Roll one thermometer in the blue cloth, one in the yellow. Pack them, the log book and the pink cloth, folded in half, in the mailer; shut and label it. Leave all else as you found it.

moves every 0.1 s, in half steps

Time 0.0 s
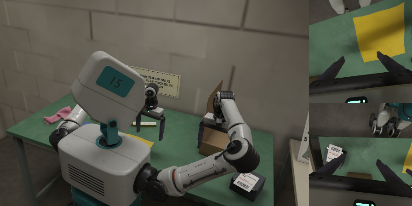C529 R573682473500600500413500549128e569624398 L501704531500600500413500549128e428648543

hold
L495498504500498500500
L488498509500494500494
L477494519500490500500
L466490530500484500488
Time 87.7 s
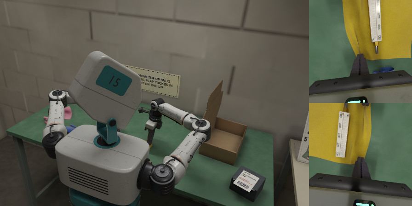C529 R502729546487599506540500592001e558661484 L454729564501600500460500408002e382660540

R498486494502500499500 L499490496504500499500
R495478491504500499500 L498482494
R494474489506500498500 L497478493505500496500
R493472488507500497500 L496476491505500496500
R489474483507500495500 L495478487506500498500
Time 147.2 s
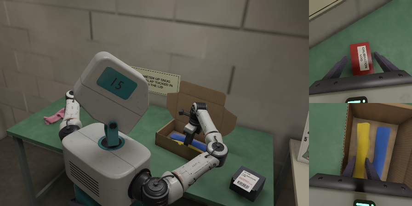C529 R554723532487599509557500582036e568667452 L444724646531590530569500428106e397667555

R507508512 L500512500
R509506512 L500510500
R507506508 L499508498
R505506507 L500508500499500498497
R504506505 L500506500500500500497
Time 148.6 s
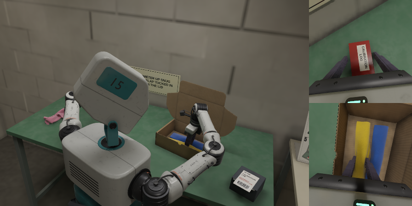C529 R556726536488599509557499582036e566668455 L444727646531590530569500428103e396668555

hold
hold
R500500500
L500500500500500500495
hold
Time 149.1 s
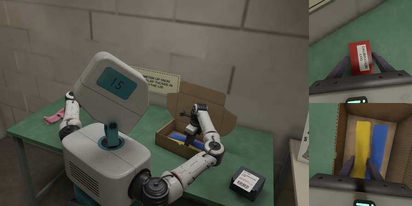C529 R556726536488599509557500582050e566669455 L444727646531590530569500428093e396668555

L500500500500500500495
hold
L500500500500500500495
hold
L500500500499500498495
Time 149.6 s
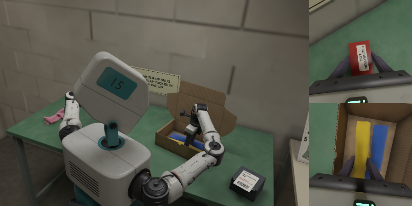C529 R556726536488599509557500582050e566669455 L444727646531590530569500428085e396668555

hold
L500502500500500500495
hold
hold
hold
R500494500 L500498500500500500504
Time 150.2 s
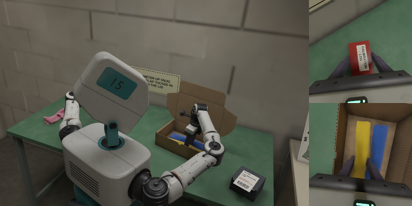C529 R556726536488599509557500582050e566669455 L444727646531590530569500428084e396668555

R500488500 L502494499
R500478500 L501488497
R499470498 L500480496
R499460498 L499476496
R497454499 L499472496
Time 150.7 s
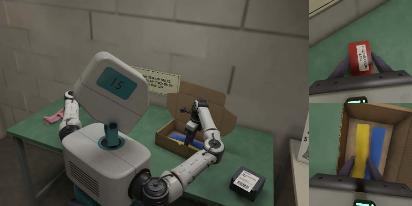C529 R556719535488599509557500582050e566665455 L444724645531590530569500428084e396667555

R497448499 L500470494
R499448496 L500468494
R500448494 L501468491
R500454489 L504470488
R502460476 L508472482
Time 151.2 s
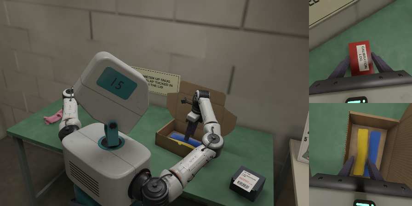C529 R555705534488599509557499582050e564658455 L444716643531590530569500428084e394664554

R504466460500500500497e522478468 L514476474
R505476445 L520476463e475486490
R505484430 L524478457499500498500e472484487
R508490418499500503500 L530478450
R508492414 L531480446
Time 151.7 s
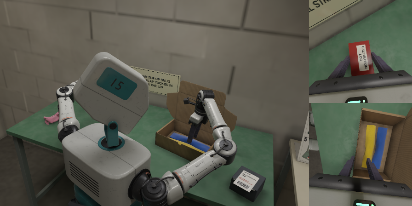C529 R557699520488599510557498582047e574656440 L449710635532590531570500428084e387660551

R507494412498500501497 L532480443
R507496410498500501496 L533482445
R507496410 L533482445
R509496411 L533480445
R507494412 L531480446
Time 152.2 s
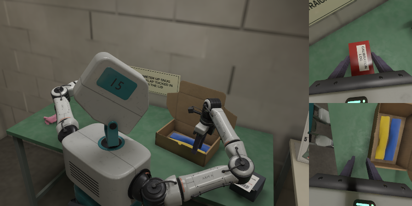C529 R559698494488599510558499582043e583658418 L459704618532590531569500428084e382659549

R507494416496500501497 L528484449
R505496430 L524486457
R505496445 L521488466
R505496462 L514492475
R503498475 L509494484
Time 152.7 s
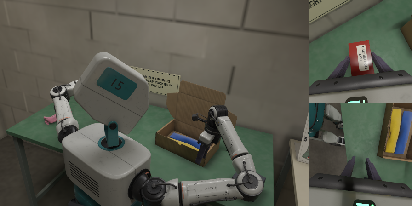C529 R560696477487599509558500582040e584660403 L465701608532590530569500428084e382658548

hold
R499500496
hold
hold
L507500495
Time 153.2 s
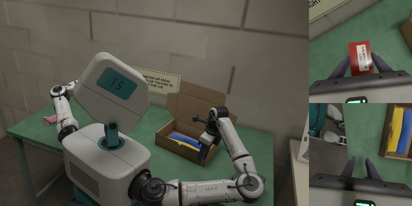C529 R561696475487599509558500582040e584661402 L466701606532590530569500428084e382658548

L517500489500498500500
L529498481500496500500
L540498470500496500500e521482505
L554500461500496500500
L564498454500494500500
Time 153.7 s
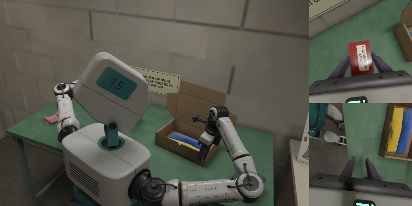C529 R561696475487599509558500582040e584660402 L477701599531590532572500431084e386655550

L570500452500494500500
L571500450500494500500
L573498449500494500500
L575498448500494500500e563472504
L573500449500494500500e566472501
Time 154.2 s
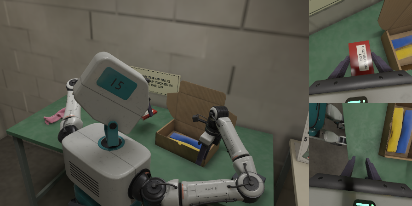C529 R561696475487599509558500582040e584661402 L497701585528590534576500435084e402649552

L573498449499494498500e568476498
L573498449499494498500
L573500449500492500500
L573500449500494500500
L573500449501496497500
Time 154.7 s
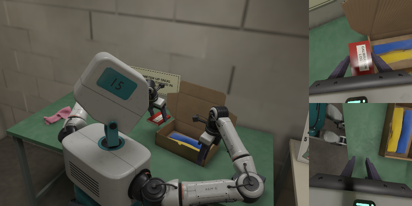C529 R561696475487599509558500582040e584661402 L515701572526590535580500440084e422643550

L573500449501496497500
L573500451500496500500
L575500450
L575500450e575492467
R500500500 L573502451
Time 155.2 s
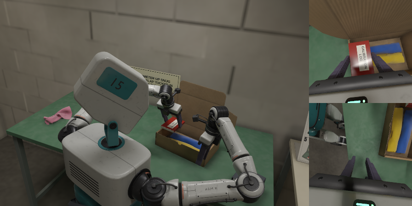C529 R561696475487599509558500582040e584660402 L537701557525590536582500442084e444641544

L573502451
L573504451
L570502452
L560508460
L548516469501500497500
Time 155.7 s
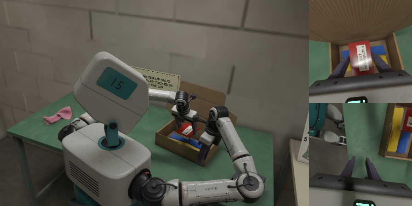C529 R561696475487599509558500582040e584660402 L556703545525590536582500442084e463644532

L535524478
R500500500 L523532487
L511536496
L504538499
L500536500
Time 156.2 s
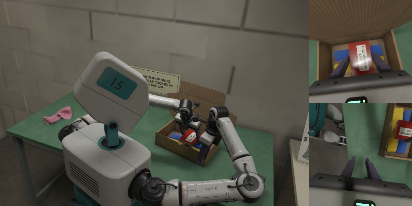C529 R561696475487599509558500582040e584660402 L560712543525590536582500442084e468648529

L501532502
L501528502
L500522500
L500516500
L500512500
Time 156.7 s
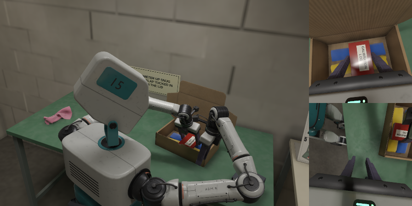C529 R561696475487599509558500582040e584660402 L560719543525590536582500442084e469652531

L500508500
hold
L499504498
hold
hold
hold
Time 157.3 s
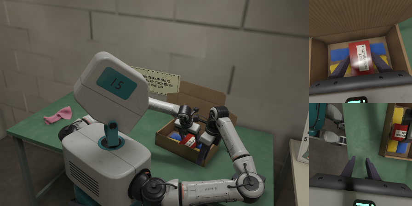C529 R561696475487599509558500582040e584660402 L560719543526590536582500442084e469652531

L498504501499500503520
hold
hold
hold
hold
